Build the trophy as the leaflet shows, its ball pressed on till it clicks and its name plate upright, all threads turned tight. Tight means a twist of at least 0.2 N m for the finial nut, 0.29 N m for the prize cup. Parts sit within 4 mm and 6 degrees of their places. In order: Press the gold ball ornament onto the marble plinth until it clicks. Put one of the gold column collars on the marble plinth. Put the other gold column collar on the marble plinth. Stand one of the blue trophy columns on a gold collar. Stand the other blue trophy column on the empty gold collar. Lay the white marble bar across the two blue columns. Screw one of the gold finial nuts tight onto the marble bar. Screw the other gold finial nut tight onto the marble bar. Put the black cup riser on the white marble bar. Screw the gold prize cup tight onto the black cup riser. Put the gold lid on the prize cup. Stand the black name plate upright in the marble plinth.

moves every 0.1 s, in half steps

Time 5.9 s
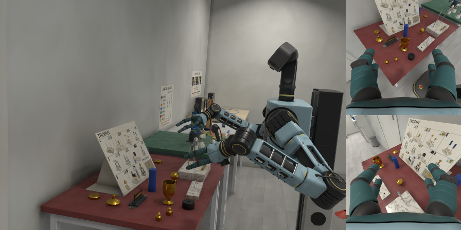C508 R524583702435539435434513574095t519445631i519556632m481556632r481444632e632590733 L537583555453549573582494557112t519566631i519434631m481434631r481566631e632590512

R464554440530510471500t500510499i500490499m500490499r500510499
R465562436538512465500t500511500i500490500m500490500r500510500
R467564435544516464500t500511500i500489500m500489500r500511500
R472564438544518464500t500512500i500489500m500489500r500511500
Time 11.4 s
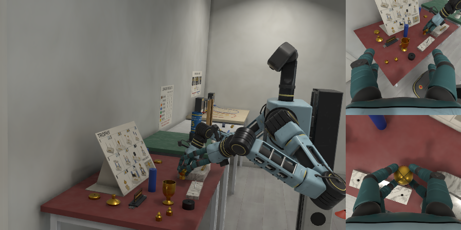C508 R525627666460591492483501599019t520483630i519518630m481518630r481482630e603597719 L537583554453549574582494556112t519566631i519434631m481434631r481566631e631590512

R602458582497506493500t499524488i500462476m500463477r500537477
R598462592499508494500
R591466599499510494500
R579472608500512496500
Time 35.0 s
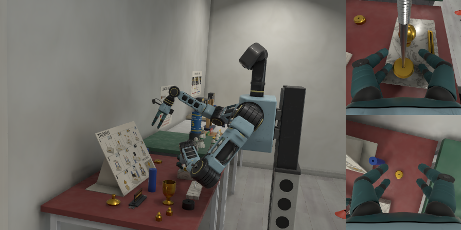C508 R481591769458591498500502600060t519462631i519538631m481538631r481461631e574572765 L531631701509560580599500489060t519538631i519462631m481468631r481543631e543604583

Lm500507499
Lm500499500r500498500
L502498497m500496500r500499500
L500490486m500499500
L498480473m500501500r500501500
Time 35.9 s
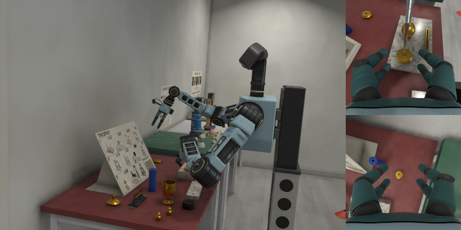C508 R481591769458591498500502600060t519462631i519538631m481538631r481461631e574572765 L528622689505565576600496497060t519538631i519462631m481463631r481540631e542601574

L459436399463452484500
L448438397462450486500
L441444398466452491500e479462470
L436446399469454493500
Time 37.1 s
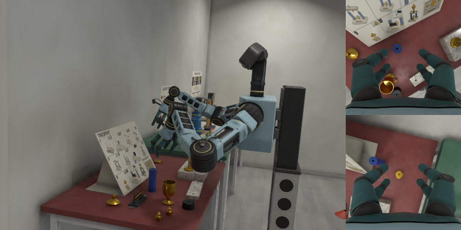C508 R481591768458591498500502600060t519462631i519538631m481538631r481461631e574572765 L495597636473590534567492574060t519538631i519462631m481462631r481539631e537579554

L446460420505468489500
L461470438504478490500
L476482464501486494500
L490490482
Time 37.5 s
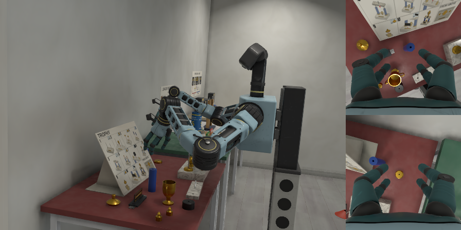C508 R481590768458591498500502600060t519462631i519538631m481538631r481461631e574572765 L489592626473591533556487582060t519538631i519462631m481462631r481539631e539576549

L499496494500498500500
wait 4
L502500501
hold
hold
hold
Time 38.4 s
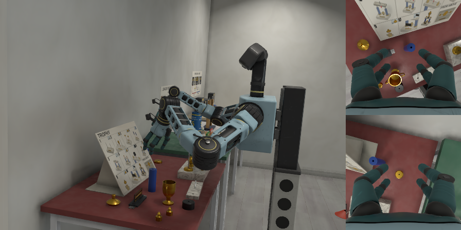C508 R481591768458591498500502600060t519462631i519538631m481538631r481461631e574572765 L488592626473591533556487582060t519538631i519462631m481462631r481539631e539576549

B500499500
B497493500
B491482501
B484469501
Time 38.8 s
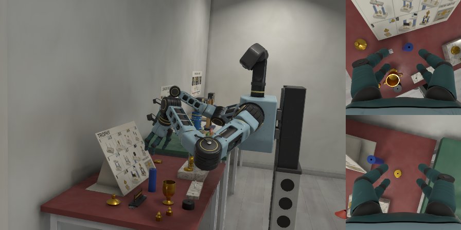C508 R484590771458591499500501600060t519462631i519538631m481538631r481461631e577572768 L491593629474591533556487582060t519538631i519462631m481462631r481539631e542576552

B479458501
B475450501
B473446501
B473446502
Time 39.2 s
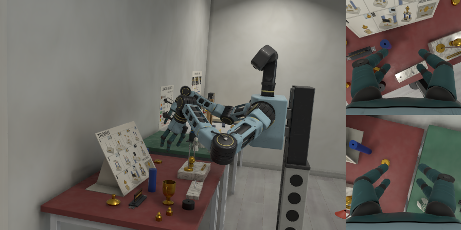C508 R500590791458591498500502600060t519462631i519538631m481538631r481461631e591573785 L508592648473591532556487582060t519538631i519462631m481462631r481539631e557576569

B475449502
B478456501
B483465500
B488476501
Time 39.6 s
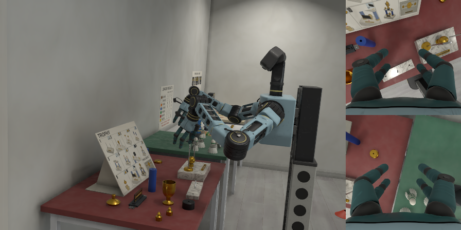C508 R513591806458591498500502600060t519462631i519538631m481538631r481461631e604572801 L521592663473591532556488582060t519538631i519462631m481462631r481539631e571576585

hold
hold
hold
hold
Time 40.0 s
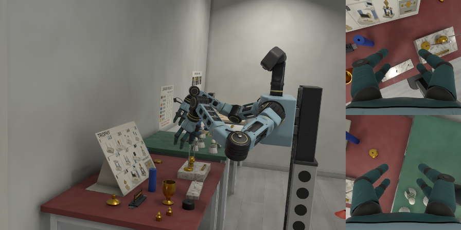C508 R512591805458591498499502600060t519462631i519538631m481538631r481461631e605572803 L521593663473591533555487582060t519538631i519462631m481462631r481539631e573576587

hold
hold
hold
hold
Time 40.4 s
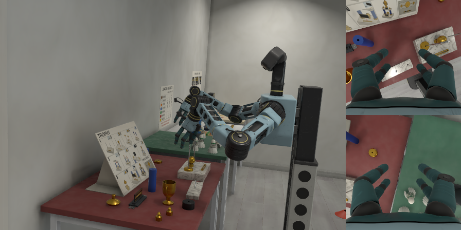C508 R513591806458591498500502600060t519462631i519538631m481538631r481461631e606572804 L521592663473591532555487582060t519538631i519462631m481462631r481539631e573576587

hold
hold
hold
R492512483502504501500
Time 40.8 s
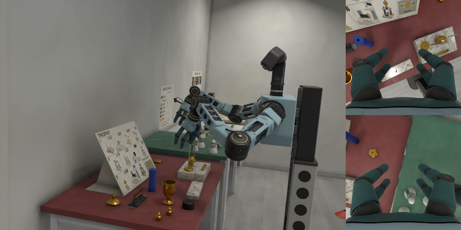C508 R513591806458591498500502600060t519462631i519538631m481538631r481461631e606572804 L521592663473591532555487582060t519538631i519462631m481462631r481539631e573576587

R478528460503506502500
R460548435502512504500
R449560419503514507500
R444568411503512511500
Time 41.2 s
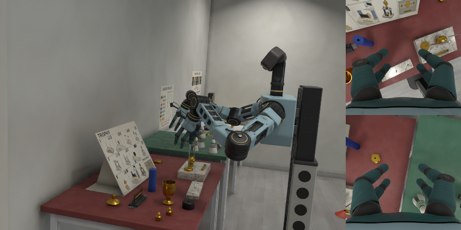C508 R506599795456590503506500600060t519462631i519538631m481538631r481461631e602576799 L521592663473591532555487582060t519538631i519462631m481462631r481539631e573576587

R445574407503504518500
R446578405502498523500
R448580406500496526500
R449582407499494528500
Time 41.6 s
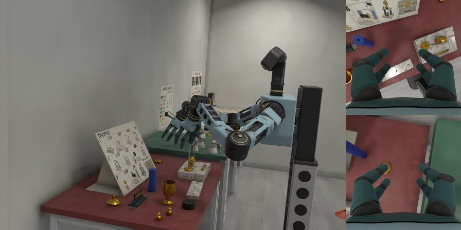C508 R496612779445584503506500600060t519462631i519538631m481538631r481461631e599584792 L521592663473591532555487582060t519538631i519462631m481462631r481539631e573576587

R450584410500492531500e500546458
R454586415501492536500e508548458
R459586423502492542500e514550459
R472570443502494539500
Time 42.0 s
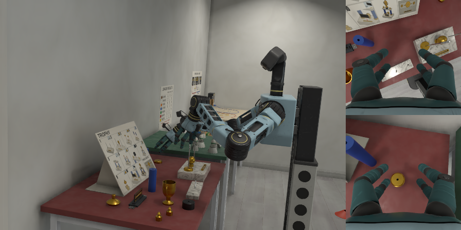C508 R487627765430571501502500600060t519462631i519538631m481538631r481461631e600592784 L521592663473591532555487582060t519538631i519462631m481462631r481539631e573576587

R485550463502496534500
R497526482
R501512494
hold
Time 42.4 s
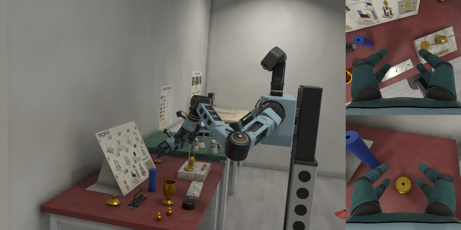C508 R486632761422562501501500600060t519462631i519538631m481538631r481461631e603597781 L521592663473591532555487582060t519538631i519462631m481462631r481539631e573576587

hold
hold
R502514501
R502528501
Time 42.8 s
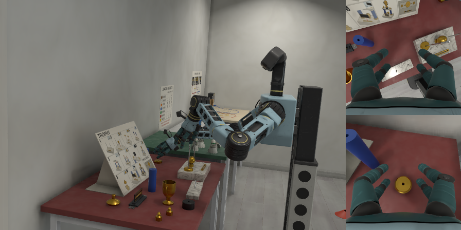C508 R485633761422562501501500600060t519462631i519538631m481538631r481461631e603597781 L521592663473591532555487582060t519538631i519462631m481462631r481539631e573576587

R503538499
R503538499
R503532499
R504526500
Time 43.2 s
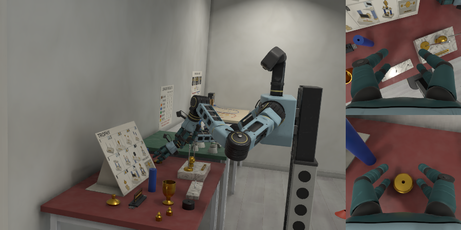C508 R485640761422562501501500600060t519462631i519538631m481538631r481461631e603599779 L521592663473591532555487582060t519538631i519462631m481462631r481539631e573576587

hold
hold
R502502501
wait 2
Rt500505500i500495500m500495500r500505500
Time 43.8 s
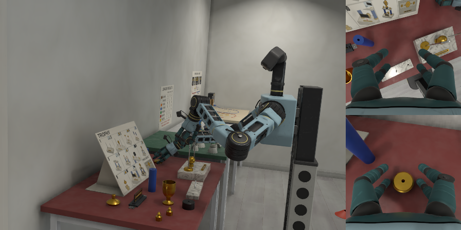C508 R486641761422562501501500600060t519462631i519538631m481538631r481461631e603599778 L521592663473591532555487582060t519538631i519462631m481462631r481539631e573576587

hold
Rt500505500i500495500
Rt500505500i500495500m500495500r500505500
Ri500496500m500495500r500505500
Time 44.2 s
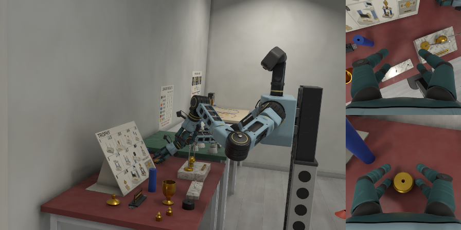C508 R486641761422562501501500600049t519468631i519533631m481535631r481464631e603599778 L521592663473591532555487582060t519538631i519462631m481462631r481539631e573576587

Rm500495500r500505500
Ri500498500m500495500r500505500
Rt500502500i500497500m500497500r500503500
Rt500505499i500492499m500492499r500508499
Rt500500499i500499500m500497500r500504500
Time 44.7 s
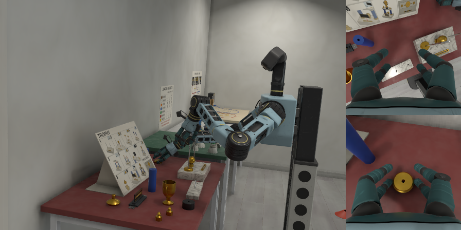C508 R486641761422562501501500600040t519472631i519528631m481532631r481467631e603599778 L521592663473591532555487582060t519538631i519462631m481462631r481539631e573576587

R502500501t500499500i500501500m500497500r500504500
R502490501m500497500r500504500
R502474501499498502500
R507444500499490502500t500499500m500496500r500505500
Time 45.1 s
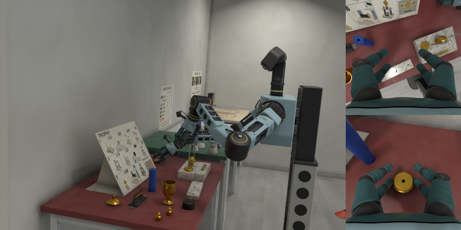C508 R486639761422562500500500600042t519471631i519529631m481532631r481468631e603599779 L521592663473591532555487582060t519538631i519462631m481462631r481539631e573576587

R521420497499482502500i500501500e510474549
R539400491500472500500m500495500r500505500
R554390484500468500500
R568386478500466500500m500494499r500506499
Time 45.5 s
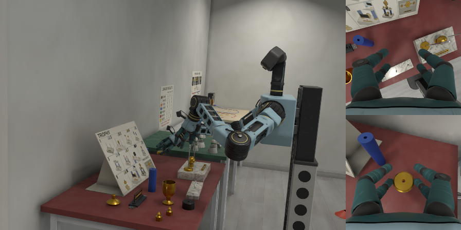C508 R491624760422562490487500599043t519470631i519529631m481532632r481469632e607594789 L521592663473591532555487582060t519538631i519462631m481462631r481539631e573576587

R573386473500466500500
R578390469500468500500m500494499
R583394465500470500500r500506499e533460553
R586400459498470499500m500493499
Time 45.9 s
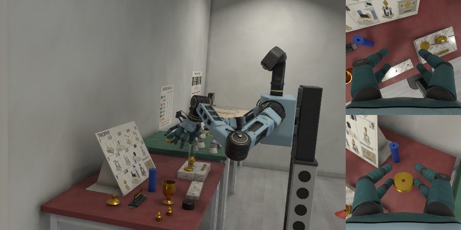C508 R504605755425561476470499595043t519470631i519529631m481531632r481469632e613589799 L521592663473591532555487582060t519538631i519462631m481462631r481539631e573576587

R590406454498472499500r500507499
R594416448498472499500
R601428440500472500500m500492498r500507498
R604450435501472498500
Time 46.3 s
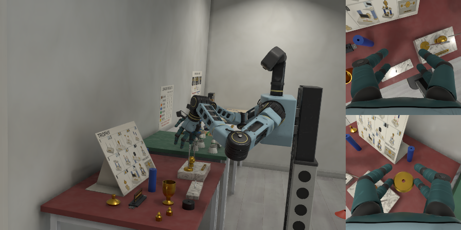C508 R520590746429561465455499589043t519470631i519529631m481531631r481469631e619583805 L521592663473591532555487582060t519538631i519462631m481462631r481539631e573576587

R602476434499474497500r500508498
R587500443499478497500m500492498
R567516457498482499500
R540516473m500491499
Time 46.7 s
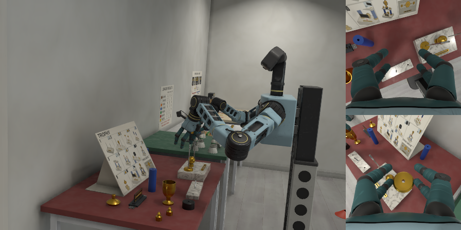C508 R535588736435561456444499583043t519470631i519529631m481531631r481469631e625582808 L521592663473591532555487582060t519538631i519462631m481462631r481539631e573576587

Rr500509499
hold
hold
Rm500490498r500510498
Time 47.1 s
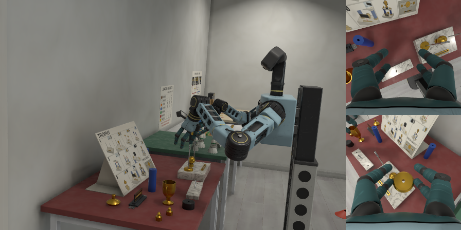C508 R537590735436561454442500581043t519470631i519529631m481531631r481469631e626582808 L521592663473591532555487582060t519538631i519462631m481462631r481539631e573576587

hold
R503504499501500498500
R503508499
R503512499m500489498r500510498
R503512499501500498500r500511498
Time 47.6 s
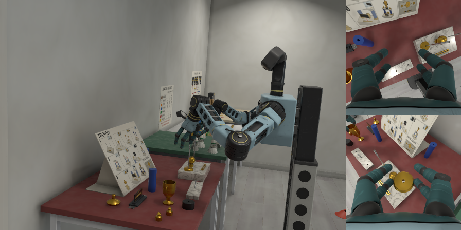C508 R537591735436562454442500581043t519470631i519529631m481531631r481469631e626582808 L521592663473591532555487582060t519538631i519462631m481462631r481539631e573576587

R503512499
R503512499
R503512499m500488498
R502514501
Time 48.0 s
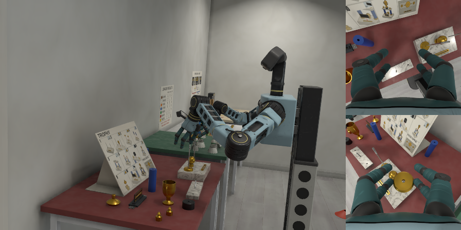C508 R538594735437563455442500581043t519470631i519529631m481531631r481469631e626583808 L521592663473591532555487582060t519538631i519462631m481462631r481539631e573576587

R502516501r500512498
R503518499
R503526499e508500503
R503536499m500487497
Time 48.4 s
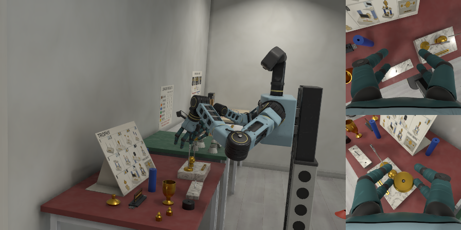C508 R538598735437563455442500581043t519470631i519529631m481531631r481469631e628584808 L521592663473591532555487582060t519538631i519462631m481462631r481539631e573576587

R502556501
R502574501499500502500
R502592501498500503500r500513498
R504602500
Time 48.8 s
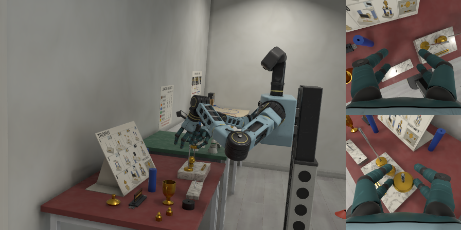C508 R537611735436562454442500581043t519470631i519529631m481530631r481469631e631586807 L521592663473591532555487582060t519538631i519462631m481462631r481539631e573576587

R504606500498500503500
R504602500500500504500m500487497
R504584500r500514497
R504562500m500486497
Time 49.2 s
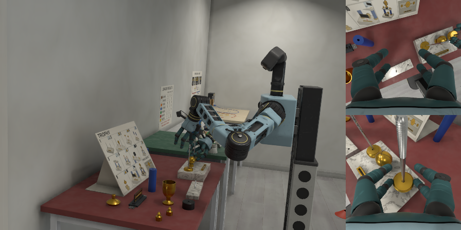C508 R538627735435560453442500581043t519470631i519529631m481530631r481469631e636591805 L521592663473591532555487582060t519538631i519462631m481462631r481539631e573576587

R503536499
R503518499
Rr500515497
hold
R502502501
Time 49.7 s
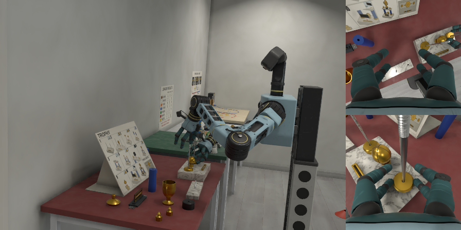C508 R538631735435560453442500581043t519470631i519529631m481530631r481469631e637592804 L521592663473591532555487582060t519538631i519462631m481462631r481539631e573576587

R502502501500500500500r500515497
Rm500485497
hold
Rt500491500i500509500m500508500r500492500
Rm500514500r500486500
Rm500515500r500484500
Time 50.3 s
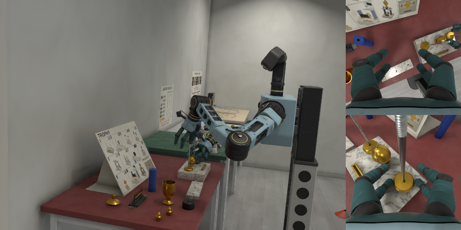C508 R538631735435560453442500581057t519463631i519536631m481537631r481467631e637592804 L521592663473591532555487582060t519538631i519462631m481462631r481539631e573576587

Rm500516499r500483500
Rm500507499r500483499
Rm500497500r500483499
Rm500492500
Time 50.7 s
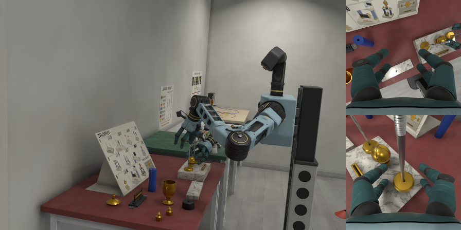C508 R538631735435560453442500581061t519461631i519538631m481545631r481455631e637592804 L521592663473591532555487582060t519538631i519462631m481462631r481539631e573576587

Rm500491501r500493500
Rm500494500r500502501
hold
hold
Rm500497500
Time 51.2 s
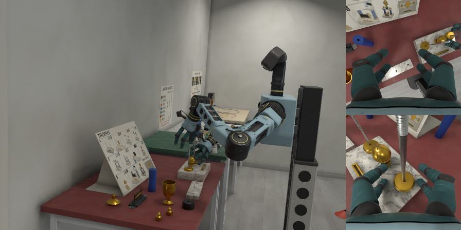C508 R538631735435560453442500581061t519461631i519538631m481538631r481455631e637592804 L521592663473591532555487582060t519538631i519462631m481462631r481539631e573576587

Rm500496500
Rm500495500
R502500501t500501500m500499500r500504500 L498500499t500495500i500505500m500505500r500495500
R512492507 L480510487497494501500
R524480515 L456520475494486501500t500495500i500505500r500495500
R538464526502502497500r500504500 L428532460491476504500i500505500m500505500r500495500
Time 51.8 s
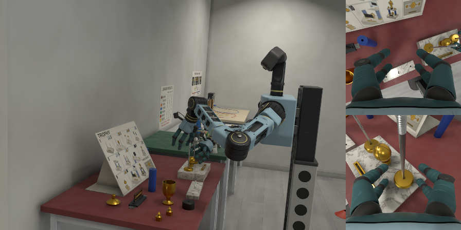C508 R540629737435560454442500581060t519462631i519538631m481538631r481458631e638591805 L516594661471591529552489585051t519533631i519466631m481467631r481534631e573576588

R548452537507502493500r500504500 L408542450489470507500t500492498i500512498m500513498r500487498
R543446552521504482500 L396550440488468509500t500499500i500501500m500501500r500499500
R531442568532508471500 L393556438489468507500t500501500i500498500m500498500
R501442585539512463500 L394558436491470506500m500494501
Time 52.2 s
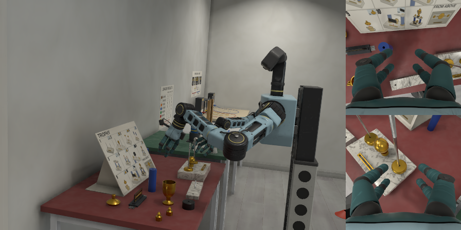C508 R546620746441572464444496583060t519462631i519538631m481538631r481461631e641581811 L499603650465592518535496593046t519531631i519469631m481470631r481531631e571577590

R472442598539514460500 L399558439492474505500
R442446601529518464500e416492495 L418550449494478506500
R425450597518524471500 L442538464495482504500
R415456591507528478500 L470522479497488505500
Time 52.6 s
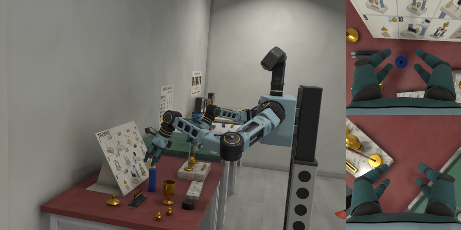C508 R536612764454587483453493588060t519462631i519538631m481538631r481461631e629578811 L485612642462592510524499597049t519532631i519468631m481468631r481532631e568578594

R414460585499530483500 L489510491
R425468571498526487500
R441476553499520490500
R466484533
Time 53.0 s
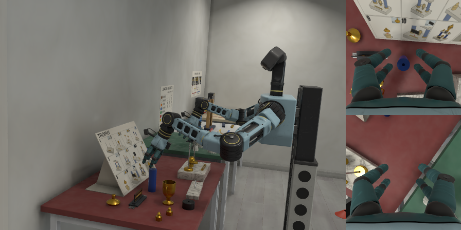C508 R524607776460591488466497594060t519462631i519538631m481538631r481461631e617578807 L484612641460591509522500598049t519532631i519468631m481468631r481532631e568579594

R484490514501506498500
hold
R502498501
hold
L502500501
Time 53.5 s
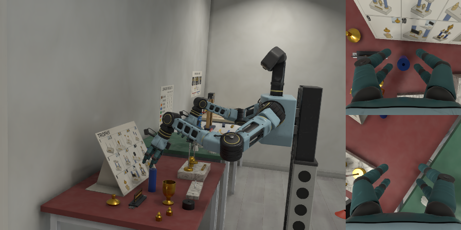C508 R523607777460591489467497594060t519462631i519538631m481538631r481461631e615578806 L484612641460591509522500598049t519532631i519468631m481468631r481532631e568579594

L502512501
L503526499
L503536499
L503536499
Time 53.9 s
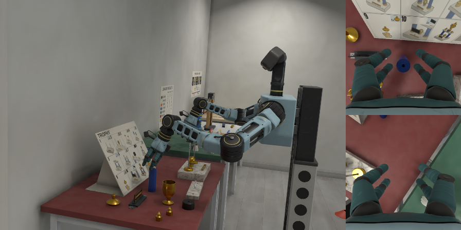C508 R523607777460591489467497594060t519462631i519538631m481538631r481461631e615578806 L484616641460591509522500598049t519532631i519468631m481468631r481532631e569580594

L503532499
L503524499
L503514499
hold
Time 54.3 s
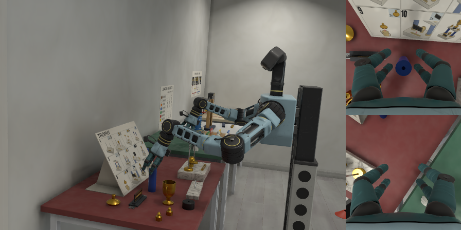C508 R523607777460591489467497594060t519462631i519538631m481538631r481461631e615578806 L484621641460591509522500598049t519532631i519468631m481468631r481532631e569581594

hold
hold
Lt500494500i500506500m500506500r500494500
Lt500497500i500504500m500504500r500496500
Lt500488498i500518496m500518496r500482496
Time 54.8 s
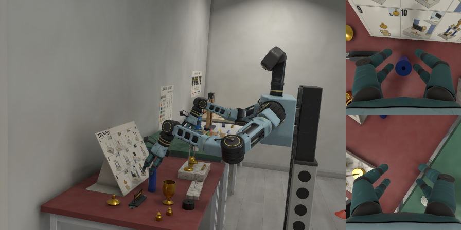C508 R523607777460591489467497594060t519462631i519538631m481538631r481461631e615578806 L484621641460591509522500598042t519529631i519471631m481471631r481529631e569581594

Lt500495500i500505500m500505500r500495500
Lt500496500i500504500m500504500r500496500
Lt500498500i500503500m500505499r500495499
Lt500488496i500518493m500520493r500480493
